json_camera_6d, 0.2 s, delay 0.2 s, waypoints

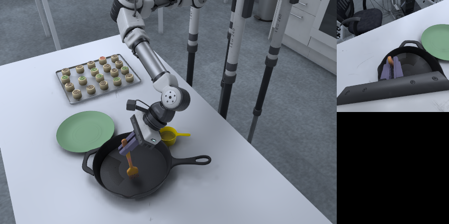R -133 112 873, -69 66 29, -33 -65 69, 6. Base. Camera 1590, 0 -73 -68
{"arm": {"position": [-0.133, 0.112, 0.873], "rotation": [-0.647, -0.377, -0.662, -0.329, -0.646, 0.689], "gripper": 0.006}, "base": [0.000, 0.000, 0.000]}

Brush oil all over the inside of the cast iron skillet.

{"arm": {"position": [-0.105, 0.155, 0.829], "rotation": [-0.646, -0.383, -0.660, -0.335, -0.635, 0.697], "gripper": 0.000}, "base": [0.000, 0.000, 0.000]}
